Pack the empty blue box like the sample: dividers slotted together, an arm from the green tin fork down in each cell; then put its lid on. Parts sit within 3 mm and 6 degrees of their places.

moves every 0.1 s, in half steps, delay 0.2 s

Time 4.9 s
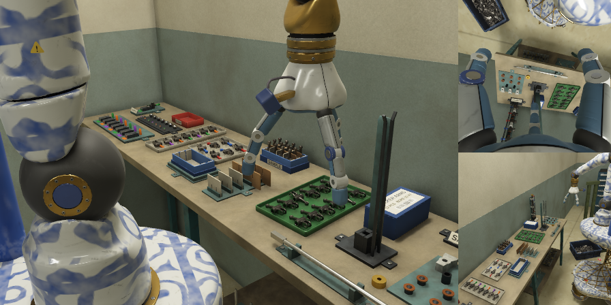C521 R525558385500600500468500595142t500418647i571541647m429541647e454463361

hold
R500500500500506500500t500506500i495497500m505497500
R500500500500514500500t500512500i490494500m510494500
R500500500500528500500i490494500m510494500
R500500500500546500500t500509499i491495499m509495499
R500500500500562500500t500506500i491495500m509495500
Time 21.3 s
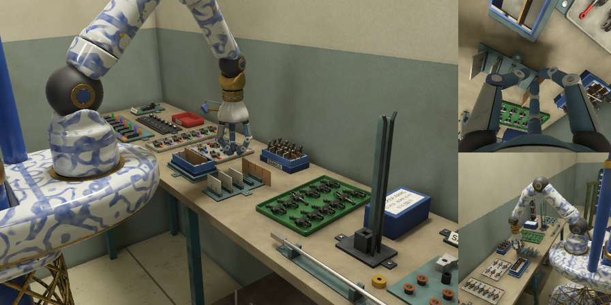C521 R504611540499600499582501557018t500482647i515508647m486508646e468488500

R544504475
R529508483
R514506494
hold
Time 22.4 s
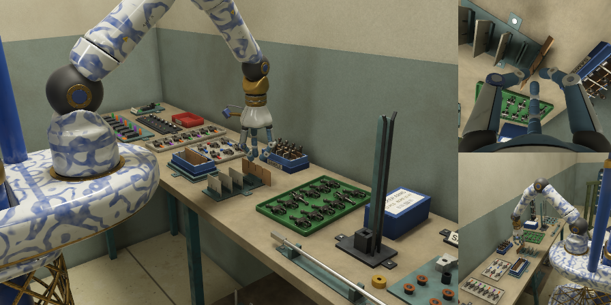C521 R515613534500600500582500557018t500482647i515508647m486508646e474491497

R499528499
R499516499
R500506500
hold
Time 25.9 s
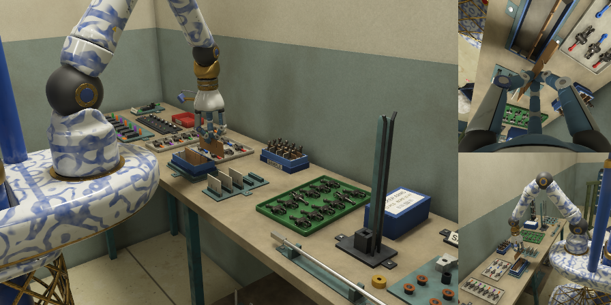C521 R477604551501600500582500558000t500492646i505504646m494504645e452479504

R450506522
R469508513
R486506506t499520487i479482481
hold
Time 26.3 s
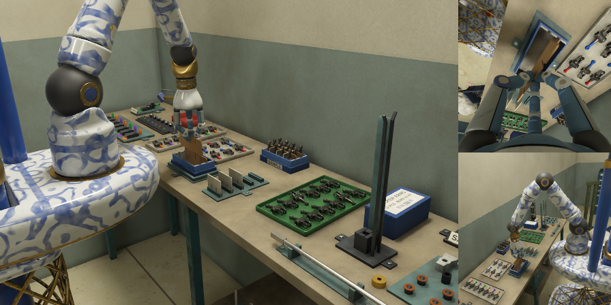C521 R465605556501600500582499558000t500492646i505504646m494504645e446479508

hold
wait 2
R500506500500500503500
R500512500499500504500
R501518501499498504500
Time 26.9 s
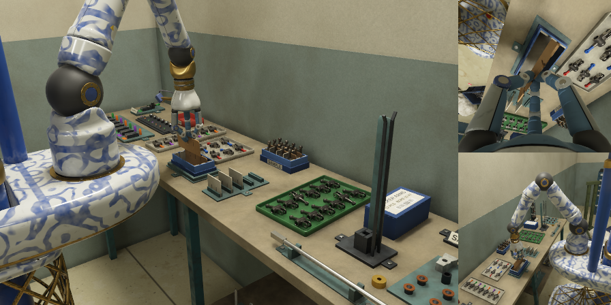C521 R465605556500600500582500558000t500491646i505504646m494504645e447479508

R501520501499498504500
R500524500
R500524500
R499526499
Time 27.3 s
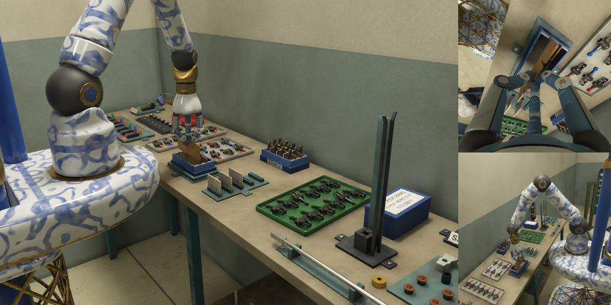C521 R465609556497600499581503558000t500491646i505504646m494504645e450482510

R500526500
R499526499t499521487i480481481
R500524500
R500524500
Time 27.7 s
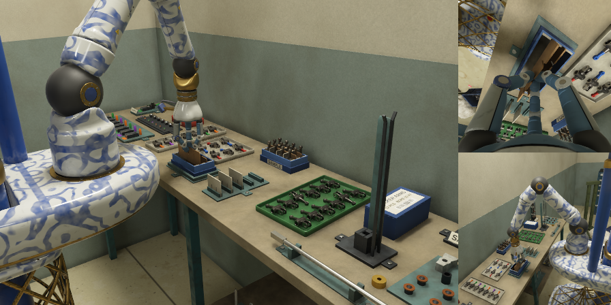C521 R465615556497600499581503558000t500492646i505504646m494504645e451485514

R500522500
R500512500
hold
hold
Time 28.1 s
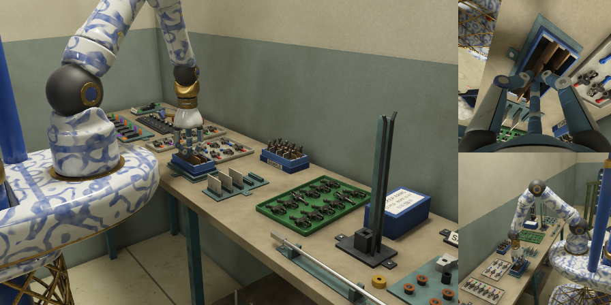C521 R465620556497600499581503558000t500491646i505504646m494504645e453488516

Rt499511494i489490492m512493492
Rt500501500i499500500m501500500
Rt500499500i501500500m499500500
Rt500499500i501501500m499501500
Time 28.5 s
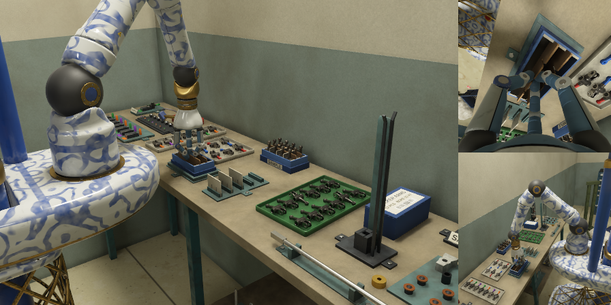C521 R465620556497600499581503558000t500491646i505504646m494504645e452488516

Rt500498499i502500499m498501499
Rt500498499i502501499m497501499
Rt500493499i509504499m492504500
Rt500494500i511505500m490505501
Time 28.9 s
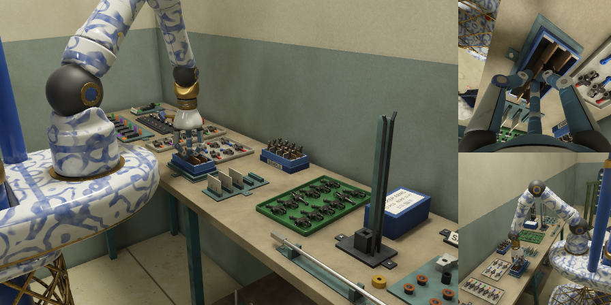C521 R465620556497600499581503558003t500488646i507505646m493505645e452488516

Rt500496501i512505501m489505502
Ri510504502m490505503
Rm491505503
Ri504504502
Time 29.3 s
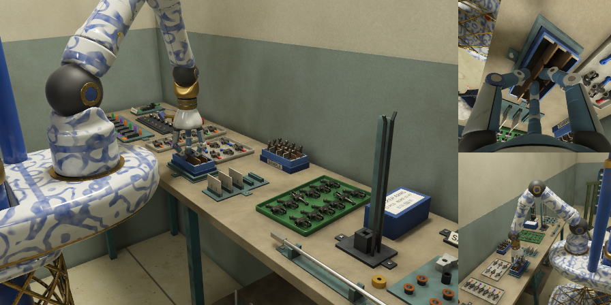C521 R465619556497600499581503558018t500483646i517508645m486507645e452488516

Rm493505503
Ri501503502
Rt500498501m495506503
R503494500i500503502
R504480498i499503501m497506502
R511466491i498502500
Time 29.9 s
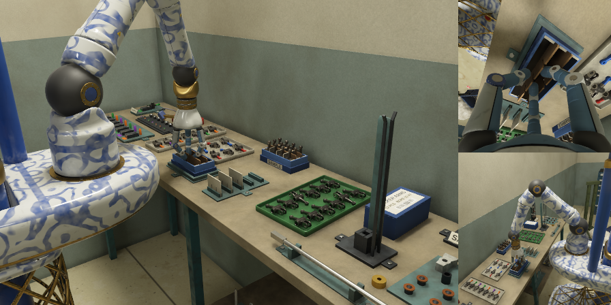C521 R465619556497600499581503558022t500484646i519509647m482508647e452487516

R525460479t500499500i497499499m501502501
R542468460t500500499i497497499m503499500
R560484443501502499500m505496498
R572496433500502497500
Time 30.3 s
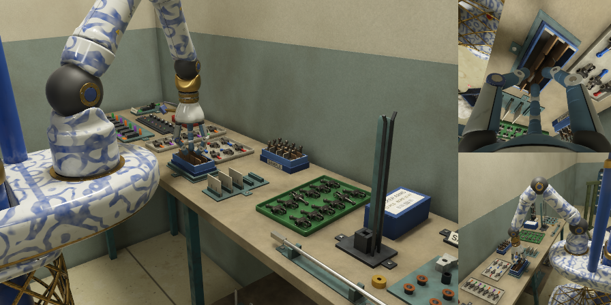C521 R468612553497600499581503558026t500482647i517511647m480513649e453483509

R576500429
R576500429
R575500430501500499500m501499500
R565500438500502497500
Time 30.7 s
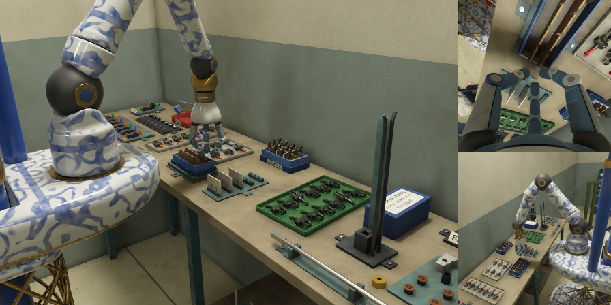C521 R484611539498600500582502558020t500482646i515509647m484510647e460482500

R557500446500502497500
R543502458
R528506472
R515508487
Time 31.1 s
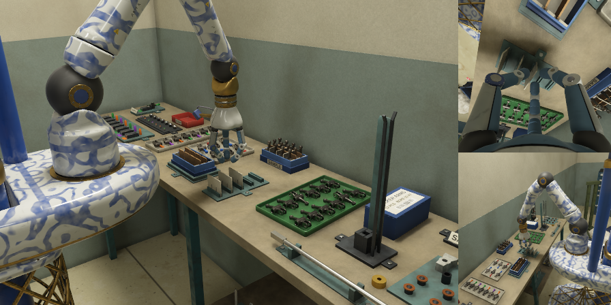C521 R497611526499600500582500557019t500482646i515509647m485509647e465482493

R505504494
hold
R500500500
hold
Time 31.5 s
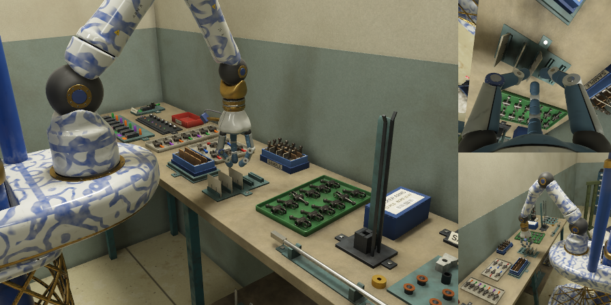C521 R500612524500600500582500557019t500482646i515509647m485509647e466483492

hold
hold
R500516500e513510501
R500532500500498500500
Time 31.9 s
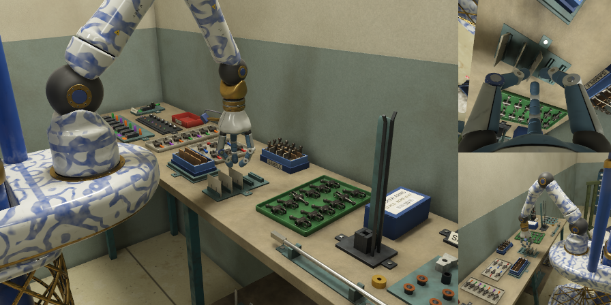C521 R500613524500600500582500557019t500482646i515509647m485509647e467483493

R501536501
R499528501
R499516501
R500506500
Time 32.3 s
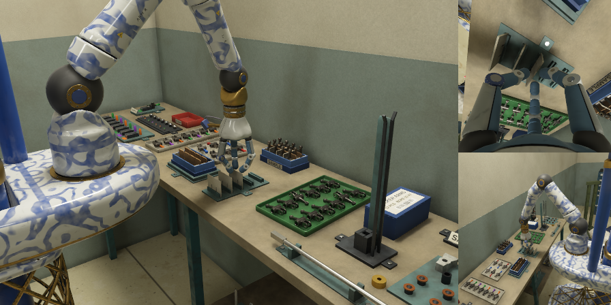C521 R501619524500600500582500558019t500482646i515509647m485509647e471487495

hold
hold
Rt500502500i497498500m502498500
Rt500504500i495497500m504497500
Rm504497500
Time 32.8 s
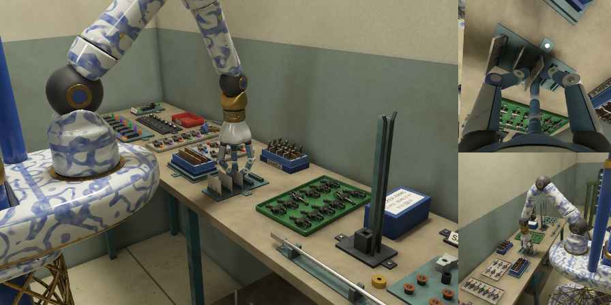C521 R501620524500600500582500558019t500482646i515509647m485509647e471487495

Rt500504501i495497500m505497500
Rt500504501i495497500m505497500
Rt500505500i495497500m505497500
Rt500506500i495497500m505497500
